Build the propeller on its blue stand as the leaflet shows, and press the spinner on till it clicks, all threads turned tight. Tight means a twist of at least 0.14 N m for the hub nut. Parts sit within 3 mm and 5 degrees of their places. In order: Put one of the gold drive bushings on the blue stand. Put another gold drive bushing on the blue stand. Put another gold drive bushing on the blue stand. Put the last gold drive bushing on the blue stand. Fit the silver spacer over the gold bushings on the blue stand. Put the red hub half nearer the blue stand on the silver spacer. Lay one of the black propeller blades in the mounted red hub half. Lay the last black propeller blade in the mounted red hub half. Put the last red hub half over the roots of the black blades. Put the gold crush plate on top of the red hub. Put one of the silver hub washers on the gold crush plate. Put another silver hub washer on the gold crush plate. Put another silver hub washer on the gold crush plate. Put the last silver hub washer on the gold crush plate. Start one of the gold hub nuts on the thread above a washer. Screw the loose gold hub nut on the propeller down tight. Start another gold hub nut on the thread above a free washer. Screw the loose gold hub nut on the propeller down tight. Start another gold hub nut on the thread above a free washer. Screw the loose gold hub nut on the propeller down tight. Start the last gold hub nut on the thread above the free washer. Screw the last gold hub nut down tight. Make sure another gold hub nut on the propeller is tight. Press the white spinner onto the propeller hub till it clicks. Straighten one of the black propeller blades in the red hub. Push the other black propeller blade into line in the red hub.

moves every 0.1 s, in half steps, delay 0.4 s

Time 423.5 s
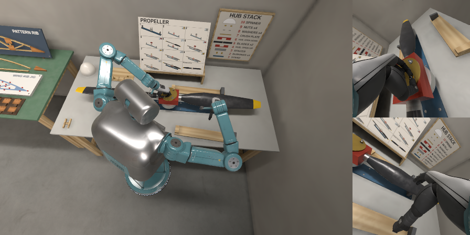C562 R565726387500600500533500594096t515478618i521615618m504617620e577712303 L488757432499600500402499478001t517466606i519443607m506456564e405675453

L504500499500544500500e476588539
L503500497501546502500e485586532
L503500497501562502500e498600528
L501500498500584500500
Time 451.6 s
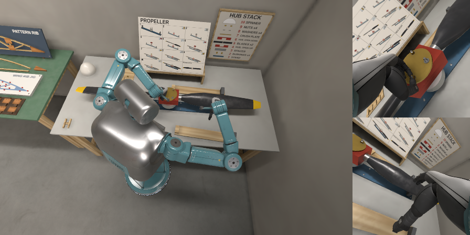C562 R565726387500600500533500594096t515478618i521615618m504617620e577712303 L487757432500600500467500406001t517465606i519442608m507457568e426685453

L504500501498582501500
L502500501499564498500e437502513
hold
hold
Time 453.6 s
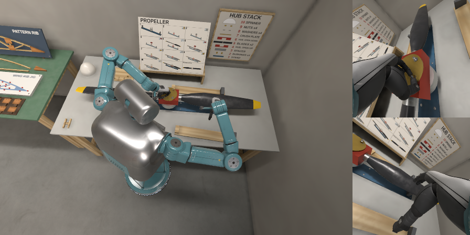C562 R565726387500600500533500594096t515478618i521615618m504617620e577712303 L488757433500600500412500453002t520466606i518442608m507456563e406686457

L503500497500520500500e489494499
L504500499500534500500
L504500499500526500500
hold
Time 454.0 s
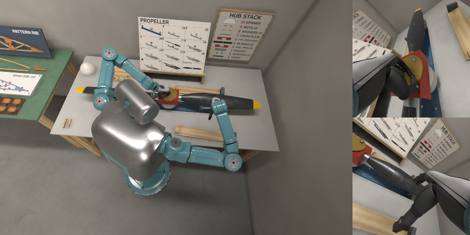C562 R565726387500600500533500594096t515478618i521615618m504617620e577712303 L488757433500600500410499457002t520466606i518442608m507456563e405686457

hold
hold
L503500497500520500500
L503502497498536501500
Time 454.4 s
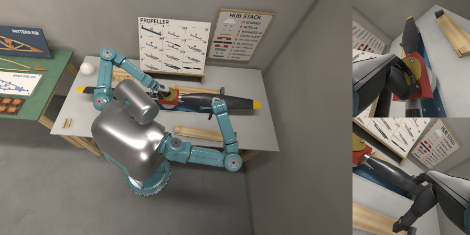C562 R565726387500600500533500594096t515478618i521615618m504617620e577712303 L488757433500600500404500473002t521466606i518442608m507456563e402685457

L503502495498528501500t497482489
L503502495
hold
hold
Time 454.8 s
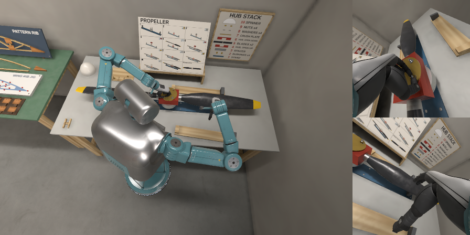C562 R565726387500600500533500594096t515478618i521615618m504617620e577712303 L488757433500600501402500478002t521466606i518442608m507456563e401685457

L502500493500500500500t500490495i502510494
L502500491500498500500t501500500i500501500
L502500491500494500500t500501500i500499500
L502502493498490501500t501502500i500498500
L501502496498484501500t501502500i500497500e508496500
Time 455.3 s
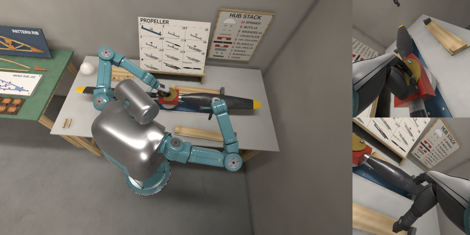C562 R565726387500600500533500594096t515478618i521615618m504617620e577712303 L488757433500600500400500490002t518465606i518442608m507456563e400685457

L499502498501476502500t501503500i500497500
L498502501501456502500t501503501
L498502501500438500500t500502500
L498500501500436500500t500500499i499499500m500500501
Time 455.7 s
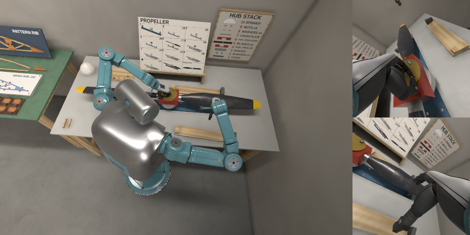C562 R565726387500600500533500594096t515478618i521615618m504617620e577712303 L488757432500600500401500486004t518467607i518440608m507456563e401685457

L500500500500446500500t500499499i499498500e548494494
L500500500500460500500m500501503
L500500500502472499500m500501504
L498500501500484500500t499500500m500501505
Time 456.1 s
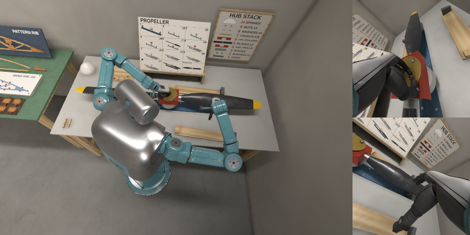C562 R565726387500600500533500594096t515478618i521615618m504617620e577712303 L488757432500600500410499457009t519470607i518438608m507456563e406685457

Li500501500m500500505
L500500500m500500505
Lm500500504
Lt500497500i501503499m499500504
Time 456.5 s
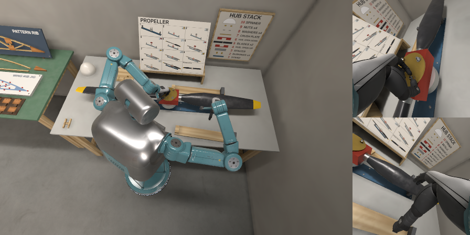C562 R565726387500600500533500594096t515478618i521615618m504617620e577712303 L488757432500600500428500431008t519469606i518436608m507456566e413685456

L500500500502500501500t500495500i501506500
hold
L500500500500502500500i500505500
L500500500500504500500t500499499i500503498
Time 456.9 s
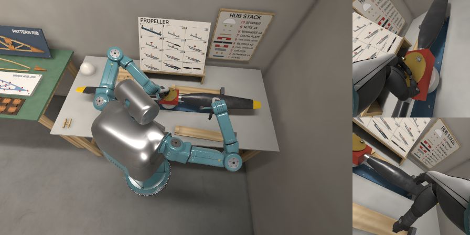C562 R565726387500600500533500594096t515478618i521615618m504617620e577712303 L488757432500600499430500429008t518470606i518437608m507457572e414685456

Lt501492495i502510494m500500497
L500500500500504500500t502485491i504516489
L500500500500506500500t502483490i504518488m500500497
L500500500500510500500t502481489i504519488m500500497
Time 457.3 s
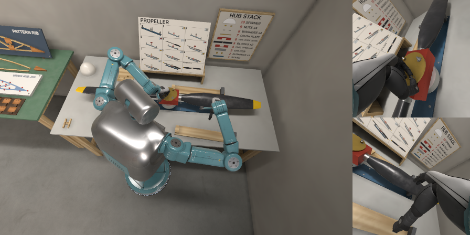C562 R565726387500600500533500594096t515478618i521615618m504617620e577712303 L488757432499600500430500429002t518466607i518441609m506457574e414684456

L502500499500512500500m500500497
L502500499500512500500i504519487m500500497
L502502499500508500500m500500497
L501502498500504500500
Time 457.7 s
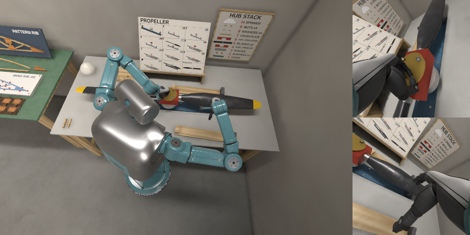C562 R565726387500600500533500594096t515478618i521615618m504617620e577712303 L488757432499600500427500431001t518466606i518442608m506457572e414685456

Lm501500497
hold
L501502498500506500500m500500497
L499502498500528500500e477498501
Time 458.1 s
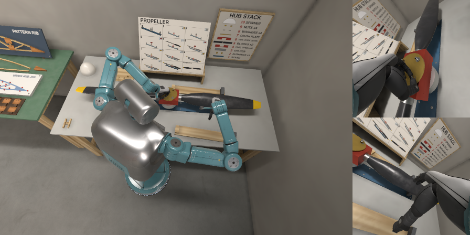C562 R565726387500600500533500594096t515478618i521615618m504617620e577712303 L488757432500600501422500437001t519466606i519442609m506457568e411685457

L498502499500548500500
L497502497500536500500m500498499
L497502497500514500500
hold
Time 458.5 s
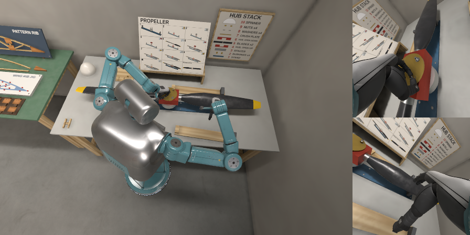C562 R565726387500600500533500594096t515478618i521615618m504617620e577712303 L488757432500600501421500439001t519466606i519442609m507457565e411685457

hold
L498502499500528500500
L498502499501552502500
L498502499500538500500
